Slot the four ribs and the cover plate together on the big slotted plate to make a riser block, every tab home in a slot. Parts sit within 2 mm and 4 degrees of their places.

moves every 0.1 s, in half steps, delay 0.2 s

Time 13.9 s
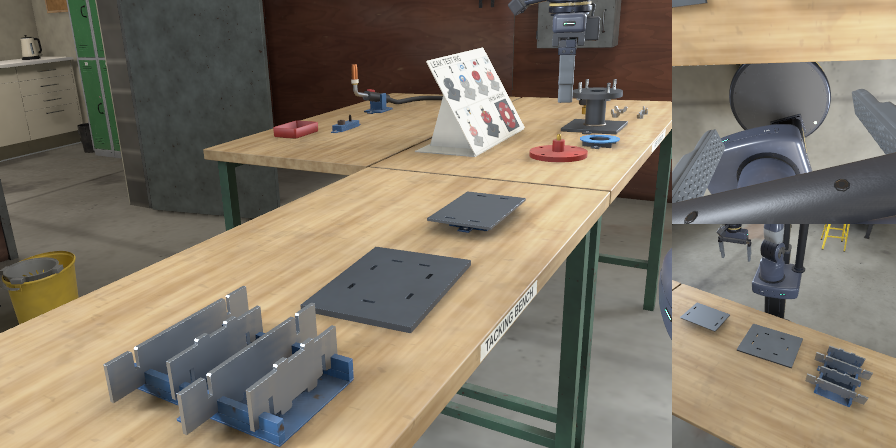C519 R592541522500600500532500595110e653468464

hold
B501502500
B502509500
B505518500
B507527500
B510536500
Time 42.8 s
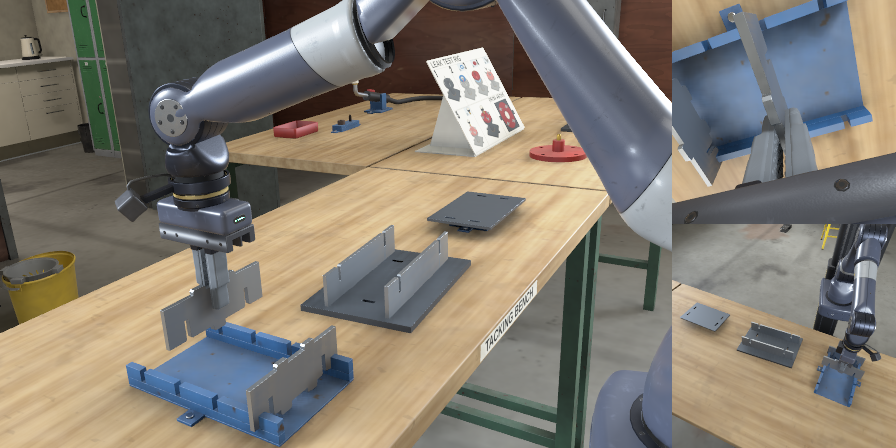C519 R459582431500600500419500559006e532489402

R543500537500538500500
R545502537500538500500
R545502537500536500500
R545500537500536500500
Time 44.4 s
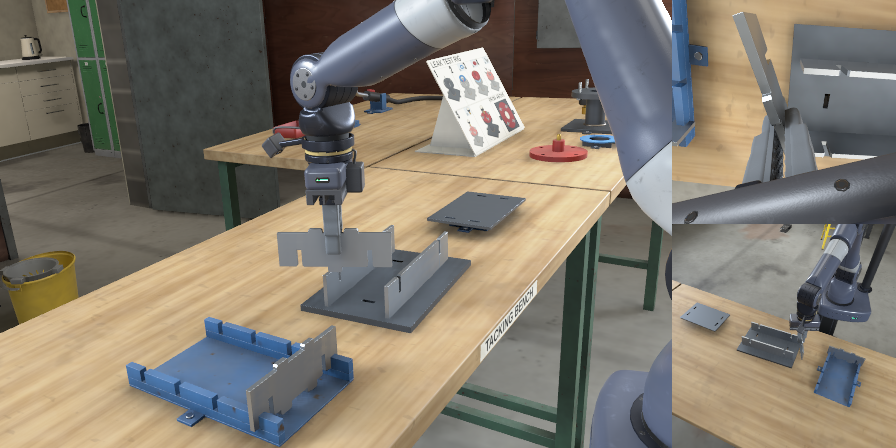C519 R496581464500600500519500598006e551482414

R537500530500530500500
R529500522500524500500
R515498511500512500500
hold
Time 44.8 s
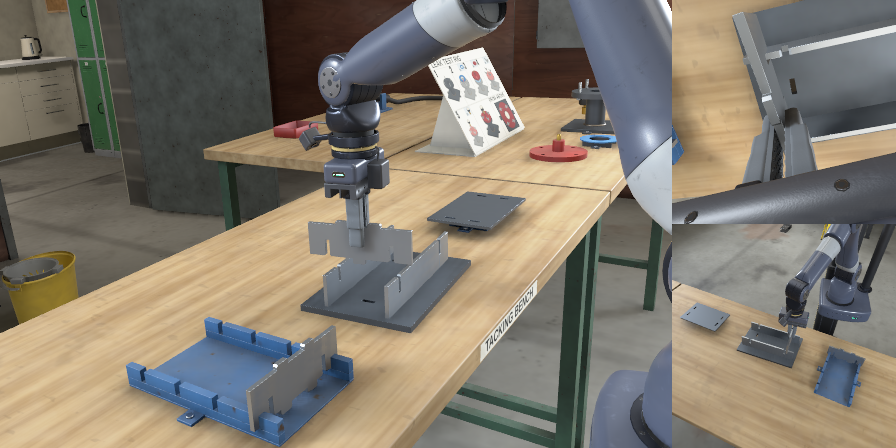C519 R505582472500600500544500590006e554482418

hold
hold
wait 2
R501496496
hold
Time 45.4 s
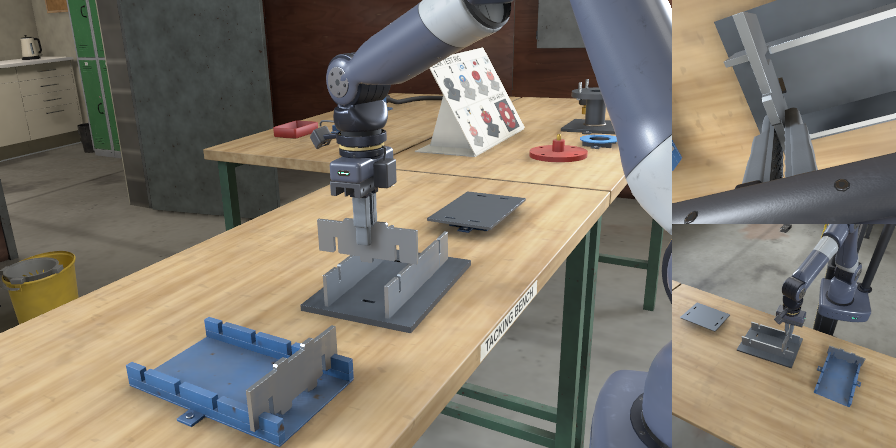C519 R507583474500600500549500587006e555482418

hold
R500498500
hold
R501498498
R501506498502502501500
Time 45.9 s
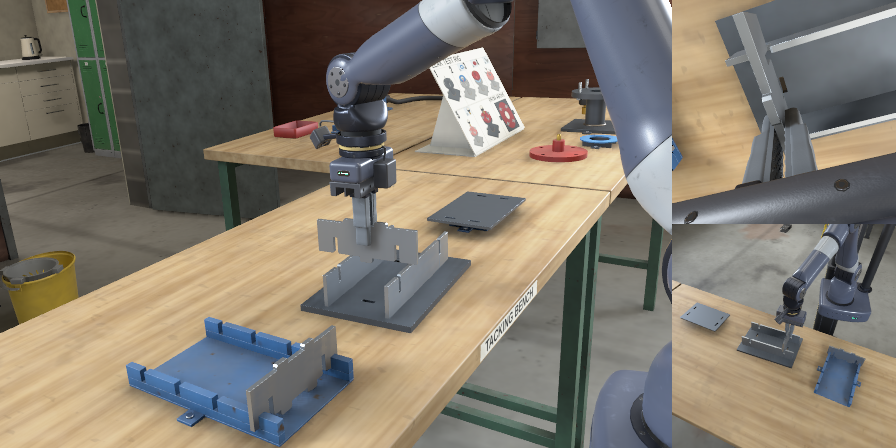C519 R506583473500600500549500587006e555482418

R501518496
R501528496
R500530500
R502530501
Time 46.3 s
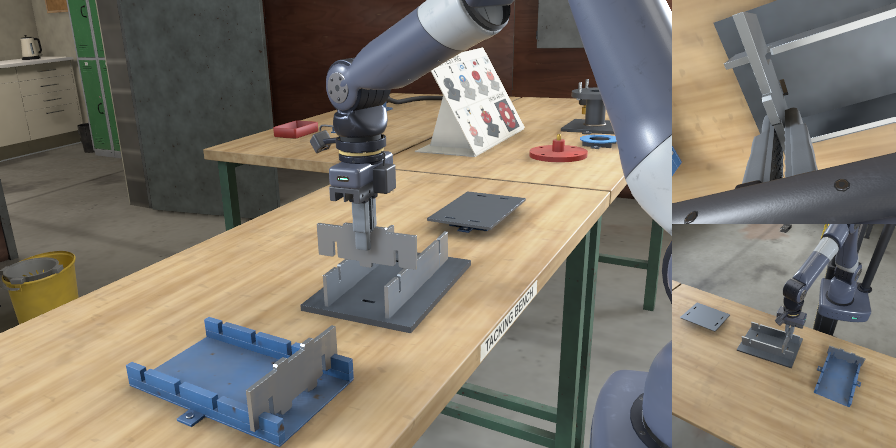C519 R506585473500600500549500587006e554482418

R503526499
R503522499
R503516499
R503514499
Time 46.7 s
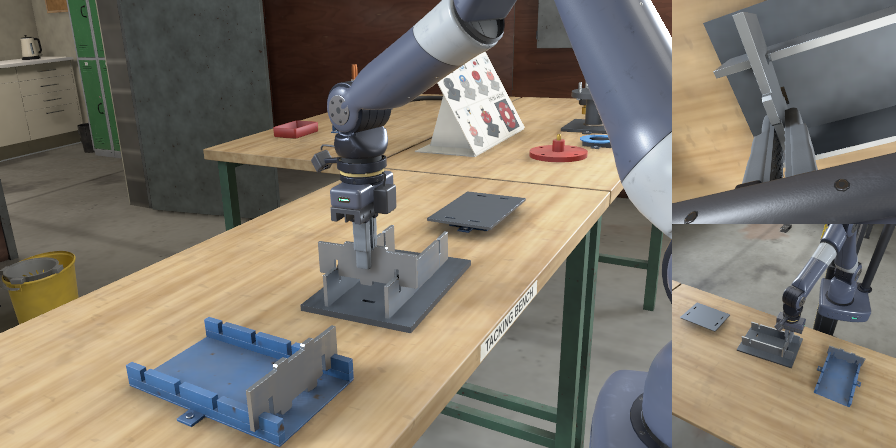C519 R506592473500600500549500587006e552485421

R500514500
R501512498
R501510498
R501506498
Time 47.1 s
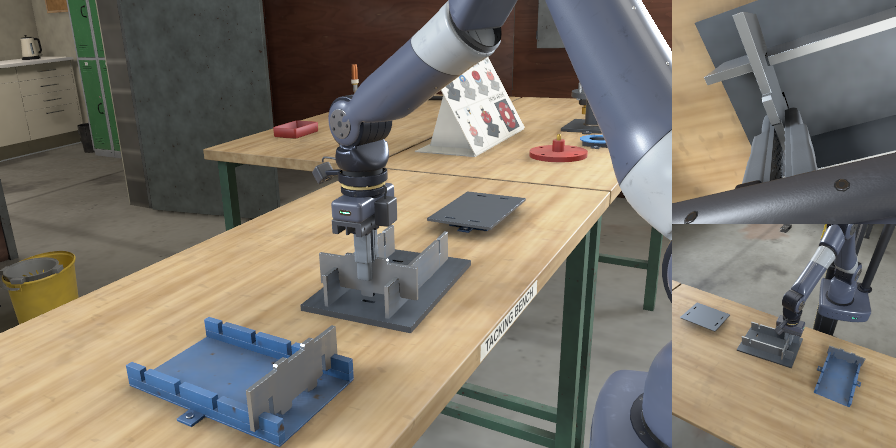C519 R506597473500600501549500587006e550486423

hold
R502498501
R504500501
R502502501
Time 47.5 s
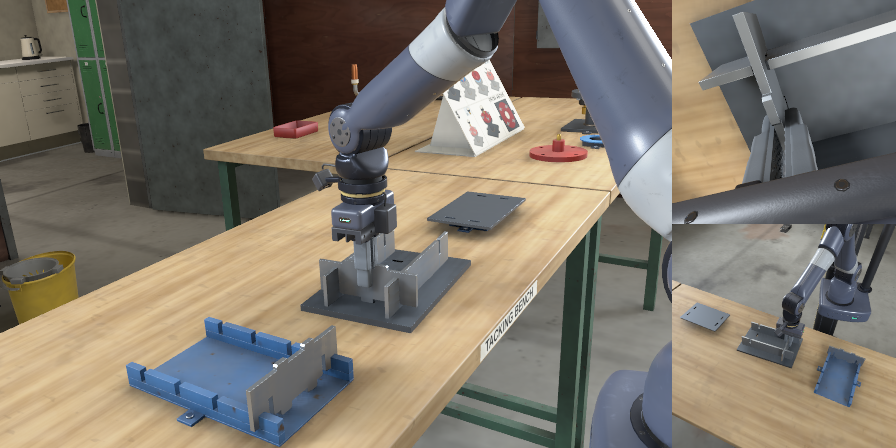C519 R506599473500600501549500587006e550487423

R500504500
R500504500
R501502498
R501500498
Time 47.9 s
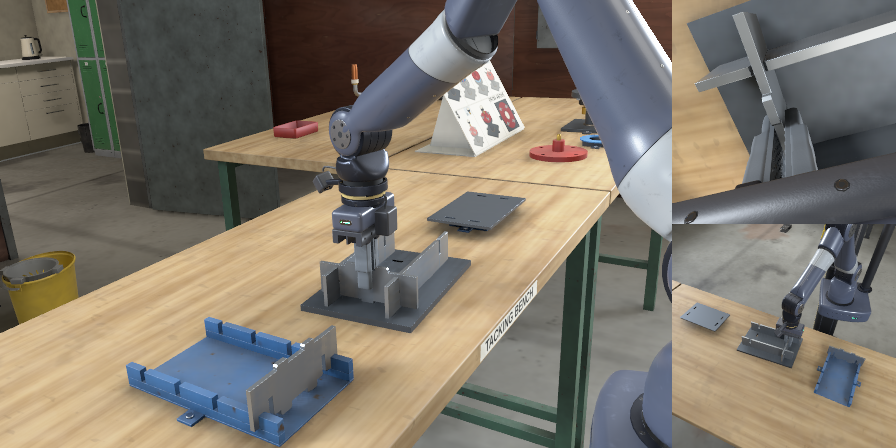C519 R506600473500600500549500587006e549487424

hold
hold
R502502501500500500514
hold
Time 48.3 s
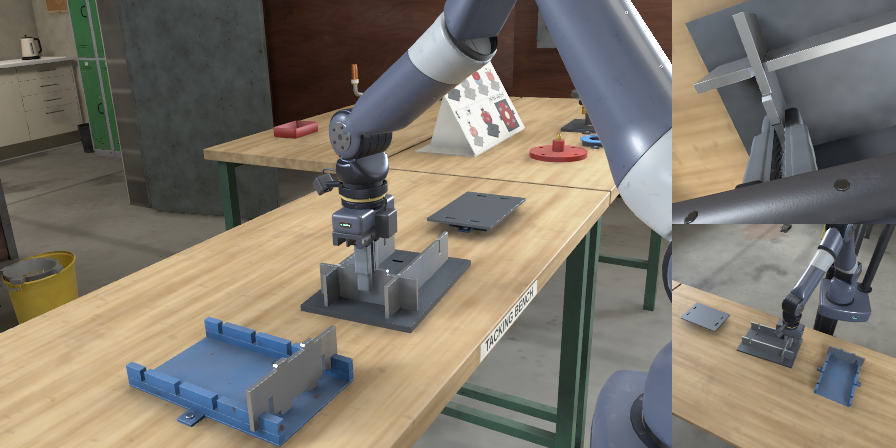C519 R506600473500600501549500587006e549488424

hold
hold
R501498498
hold
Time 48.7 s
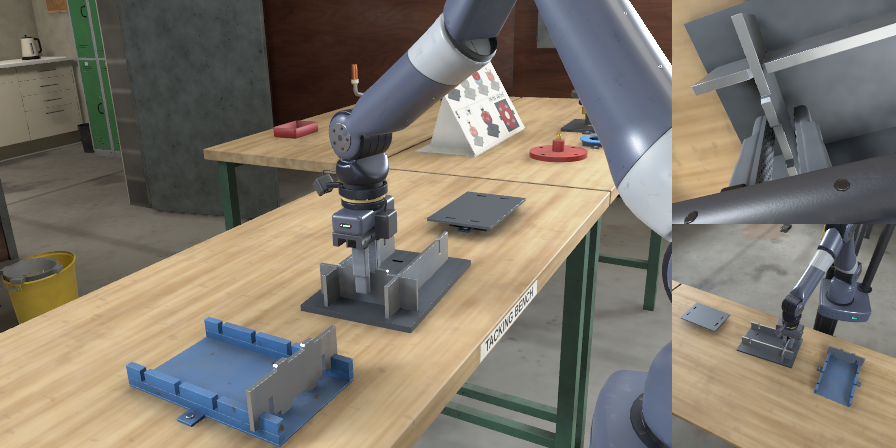C519 R506601473500600501549500587020e549488424

hold
hold
R503484499500500500518
R501466498
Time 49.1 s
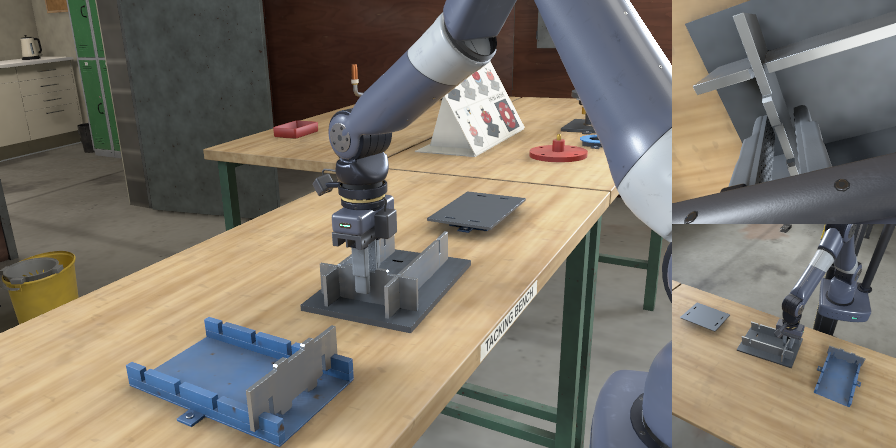C519 R506601473500600501549500587020e549488424

R498442493502496501500
R495428484501488503500
R489442469500478500500
R485468455498468499500
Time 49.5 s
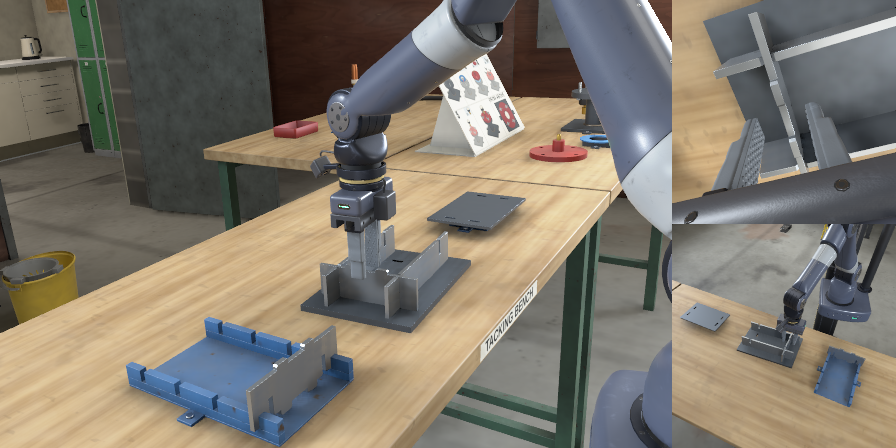C519 R506591472500600501547499588038e551485421

R481488448498464499500
R481498448500464500500
R480500450500464500500
R482500450500464500500
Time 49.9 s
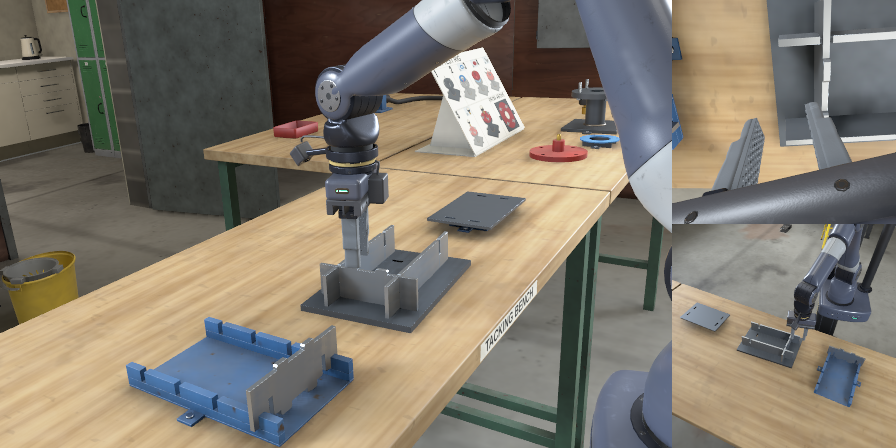C519 R502585462500600501525500597038e553480414

R482500450500464500500
R481500448500464500500
R480500450500464500500
R482502450498464499500
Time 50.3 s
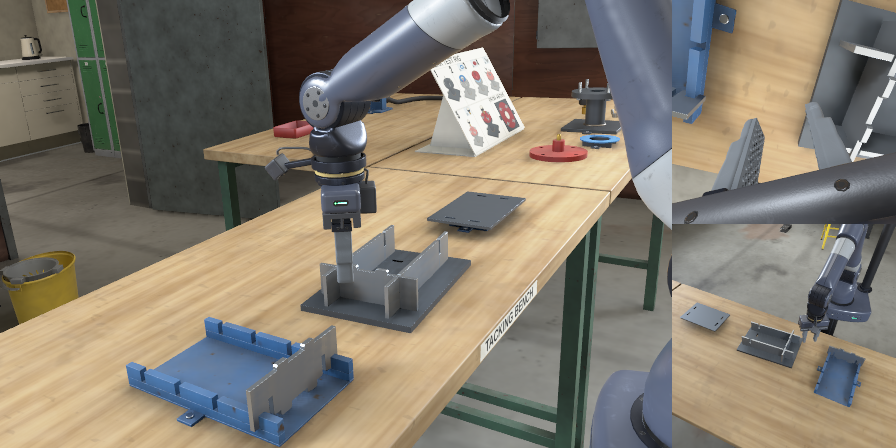C519 R498586451500600501497499600038e553479408

R482500450498464499500
R481500448500464500500
R481500448499464502500
R482500450499464502500
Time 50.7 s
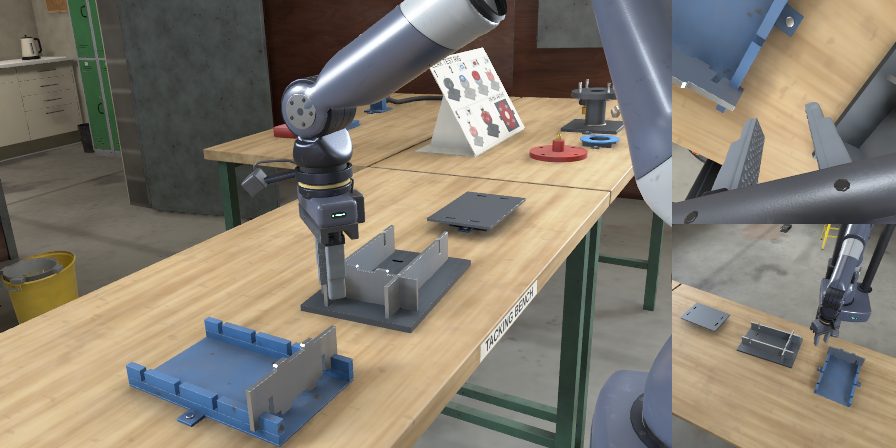C519 R493586440500600501469499595038e551478404

R482500450500464500500
R481500448498464499500
R482500450498464499500
R480500450500464500500
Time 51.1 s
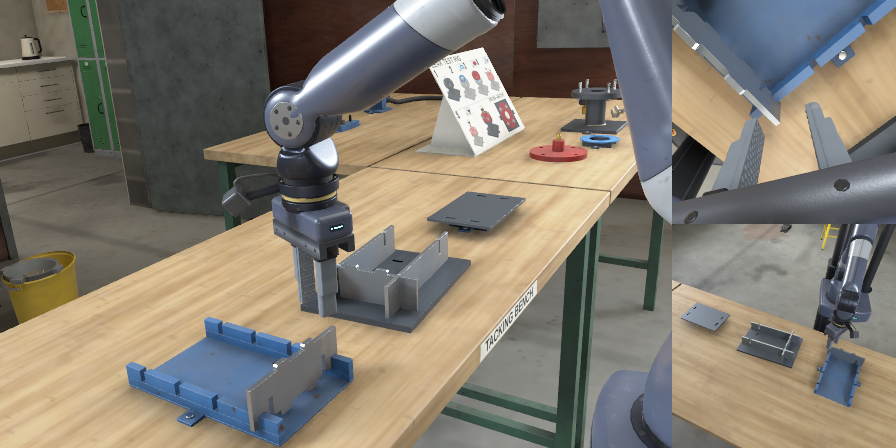C519 R489586428500600501444499583038e550477399

R482500450500464500500
R482502450500466500500
R487510462500474500500
R493516477497484501500
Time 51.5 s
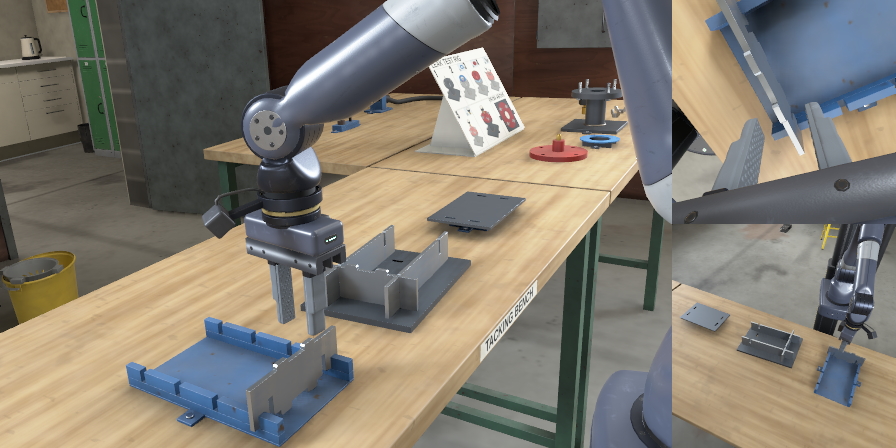C519 R484586417500600501424500565038e548477395

R499512491497492501500
R501504498500498500500
hold
hold
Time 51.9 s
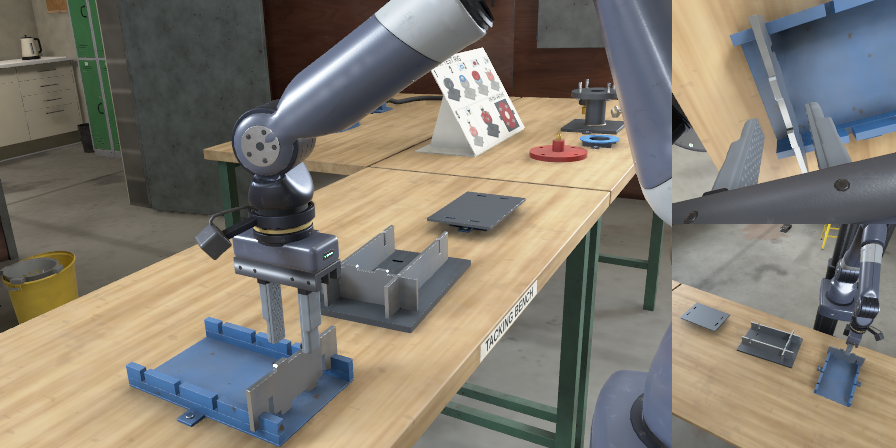C519 R483589413500600500417500556038e546478393

hold
hold
R501498503
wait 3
R502510501
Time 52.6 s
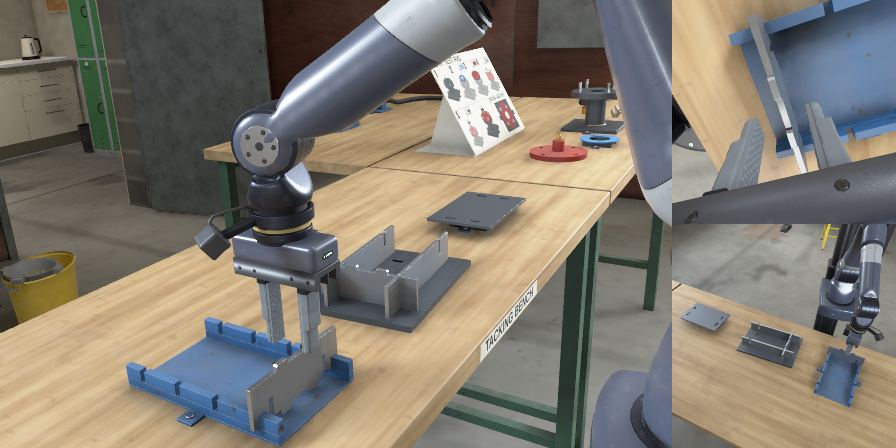C519 R483589413500600500417500556038e546478393

R502522501500500500488
R502532501
R502538501500498500500
R500534500
R502526501
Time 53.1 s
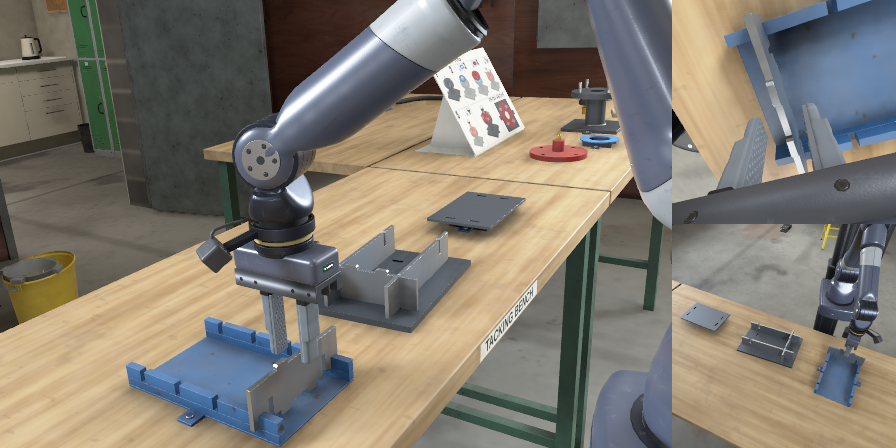C519 R483594413500600500417500556028e544479394

R502512501
hold
hold
R502498501500500500474
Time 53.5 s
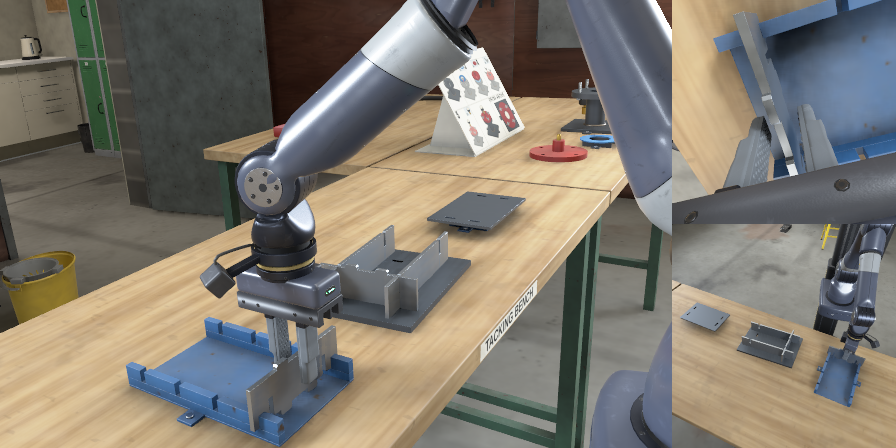C519 R483599413500600500417500555026e540482395

hold
hold
hold
hold
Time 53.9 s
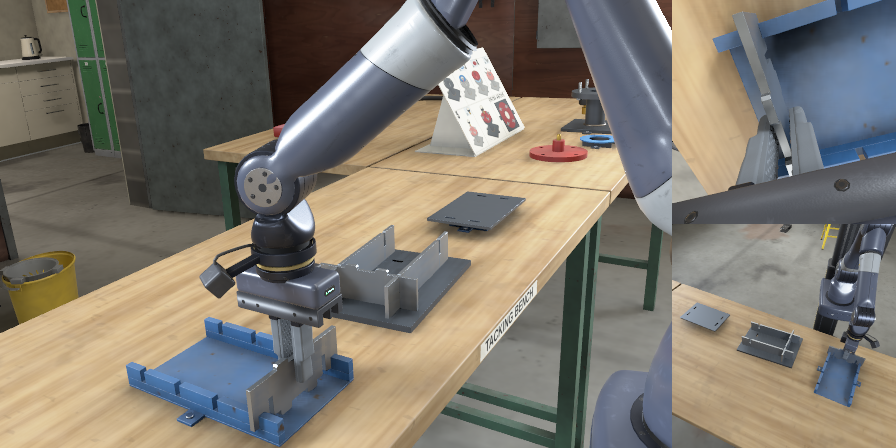C519 R483599413500600500417500555008e540482395

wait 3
R503486499
R503466499
R500438500
R503414505499502502500
